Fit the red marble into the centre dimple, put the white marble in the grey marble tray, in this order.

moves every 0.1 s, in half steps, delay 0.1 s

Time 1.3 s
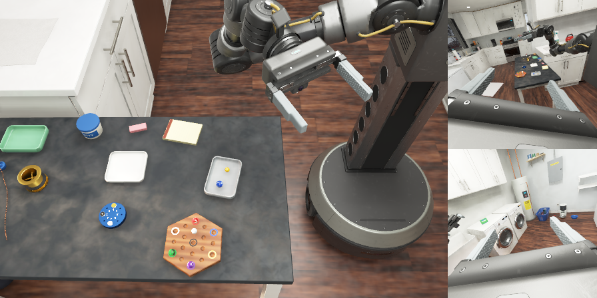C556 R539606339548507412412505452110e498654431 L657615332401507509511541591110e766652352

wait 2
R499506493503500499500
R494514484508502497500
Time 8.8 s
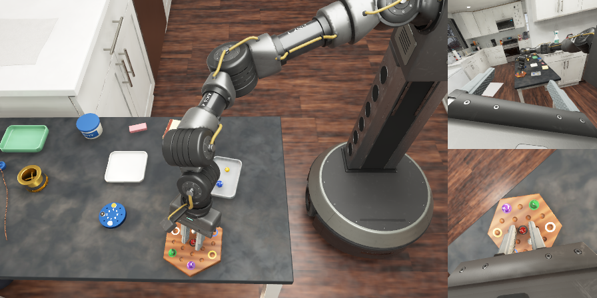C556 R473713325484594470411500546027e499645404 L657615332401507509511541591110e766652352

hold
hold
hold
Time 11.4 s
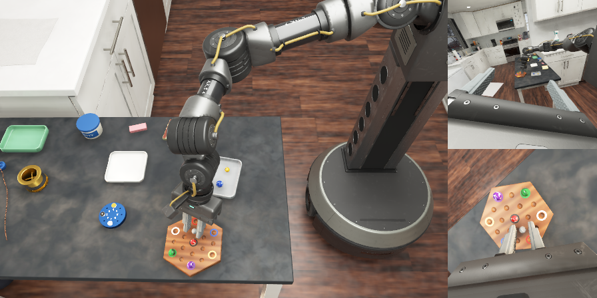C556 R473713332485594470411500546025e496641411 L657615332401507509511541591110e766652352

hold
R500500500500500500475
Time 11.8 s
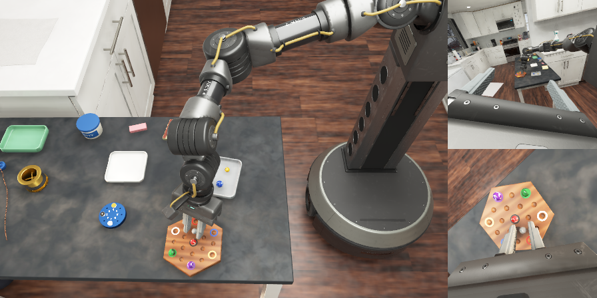C556 R473713332484594470411500546020e497642411 L657615332401507509511541591110e766652352

hold
hold
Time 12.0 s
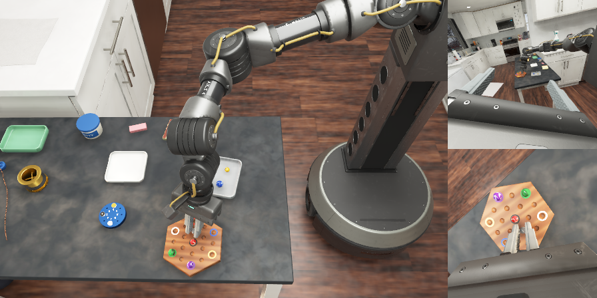C556 R473713332485594470411500546012e497642411 L657615332401507509511541591110e766652352

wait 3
R501494503
R502488505
R503476508
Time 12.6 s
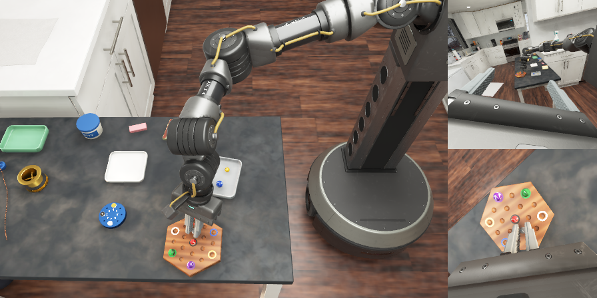C556 R473713332485594470411500546012e496641411 L657615332401507509511541591110e766652352

R508468512
R512460523
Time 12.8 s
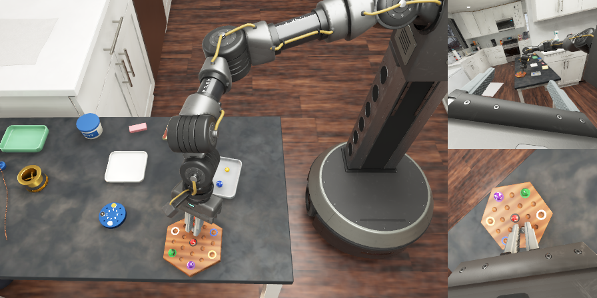C556 R473710333484594470411500546012e496639413 L657615332401507509511541591110e766652352

R517456536
R526458560500502500500
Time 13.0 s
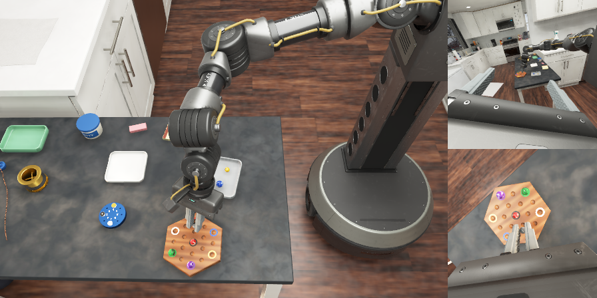C556 R474707334484594470411500546012e495638414 L657615332401507509511541591110e766652352

R536466582
R545478596503500499500
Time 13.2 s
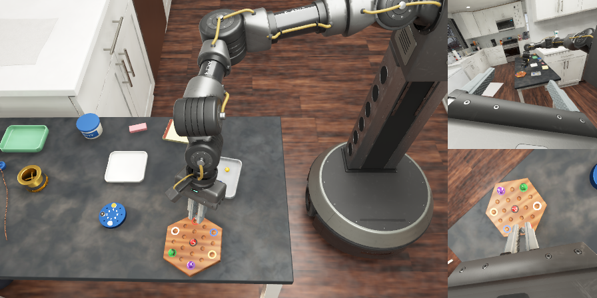C556 R476703339484594470411500546012e494632420 L657615332401507509511541591110e766652352

R550486601503500497500
R551496603
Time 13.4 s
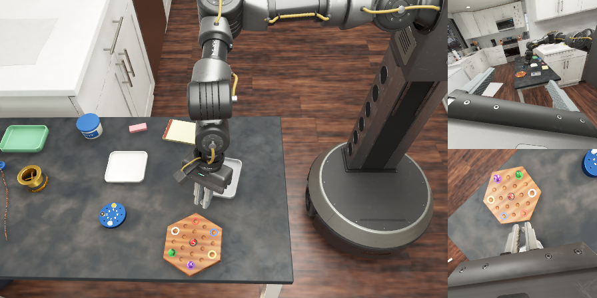C556 R480701348483594470412499547012e493619427 L657615333401507509511541591110e766652352

R547504602502502495500e519410556
R544514594
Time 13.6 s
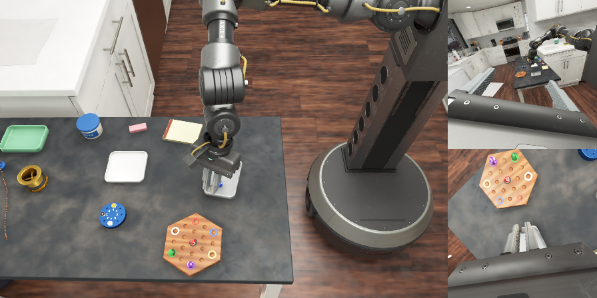C556 R485700358483594471412499547012e494607433 L657615332401507509511541591110e766652352

R537520580
R523528556503500499500
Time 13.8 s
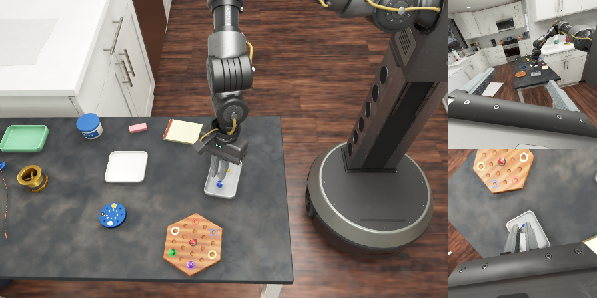C556 R490701367485595472412500548012e496601438 L657615332401507509511541591110e766652352

R514530532
R505522513
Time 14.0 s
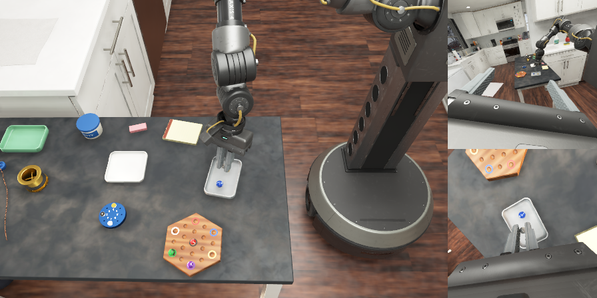C556 R492703374485595473412500548012e497598440 L657615333401507509511541591110e766652351

hold
hold
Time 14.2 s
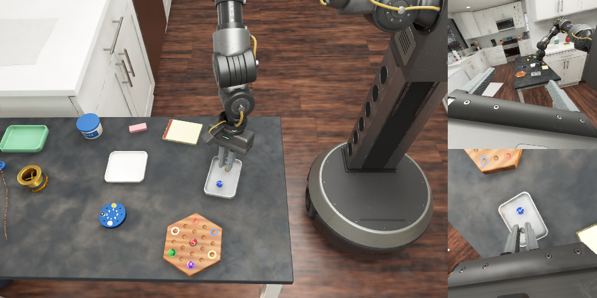C556 R493706375485595473412500548012e497598440 L657615332401507509511541591110e766652351

hold
hold
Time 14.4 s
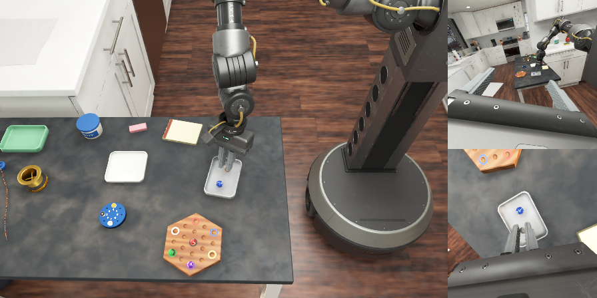C556 R493706375485595473412500548012e497599440 L657615332401507509511541591110e766652351

R497514497
R493528495
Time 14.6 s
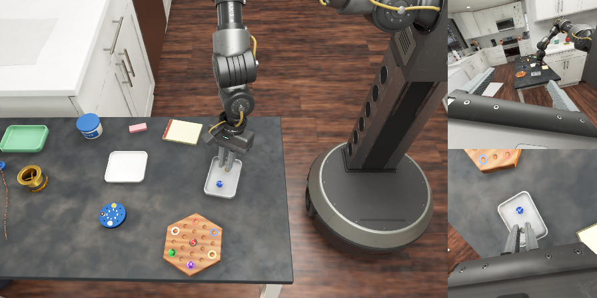C556 R493706375485595473412500548012e497599440 L657615333401507509511541591110e766652351

R493536495
R492532494
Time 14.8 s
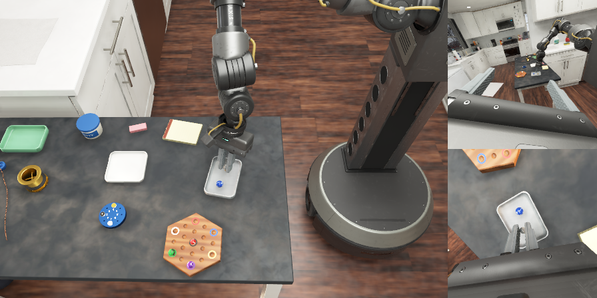C556 R492709375485595473412500548012e496600439 L657615332401507509511541591110e766652352

R494528493
R498522495
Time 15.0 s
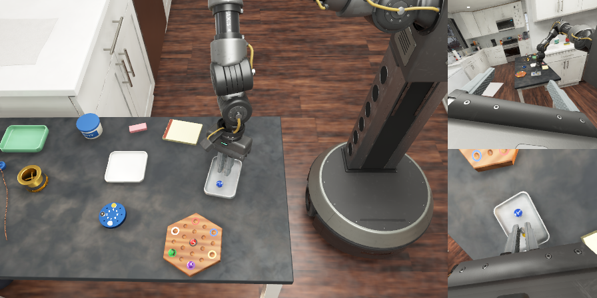C556 R491713374485595473412500548012e495604437 L657615332401507509511541591110e766652352

R499514497500502500500
R499510497500502500514
